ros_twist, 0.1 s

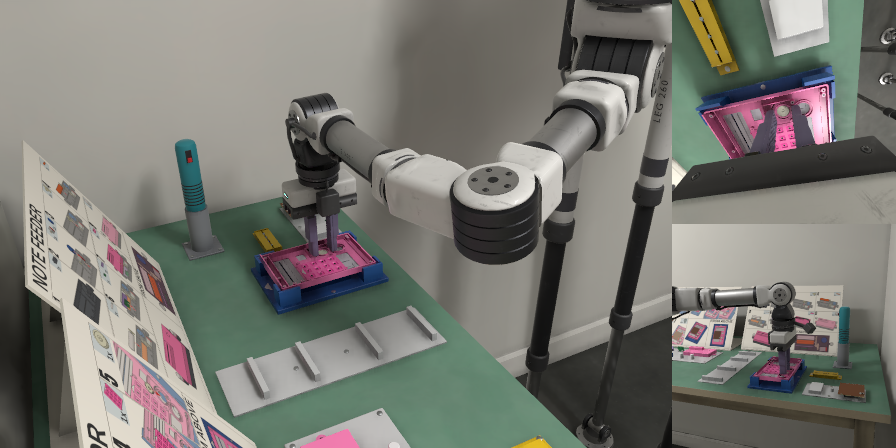R 595 -242 42, 0 0 -100, -99 12 0, 22. Base. Camera 1020 557 581, -43 -76 -48, -86 51 -5

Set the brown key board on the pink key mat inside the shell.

twist: {linear: {x: -0.009, y: -0.006, z: 0.080}, angular: {x: 0.00, y: 0.00, z: 0.00}}
gripper: {position: 0.022}
cmd_vel: {linear: {x: 0.000, y: 0.000}, angular: {z: 0.00}}
